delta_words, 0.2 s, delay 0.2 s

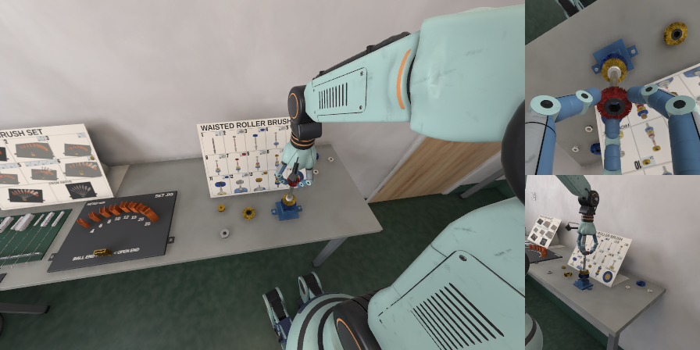R 100 434 345, 1 100 -1, -67 1 74, 34, tips 0 -23 146, 22 14 146, -23 13 146. Base. Camera 634, 0 77 64, 100 0 0

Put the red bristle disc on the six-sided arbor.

R down 21 tipaway 0 close 14t500511496i485493494m514493495
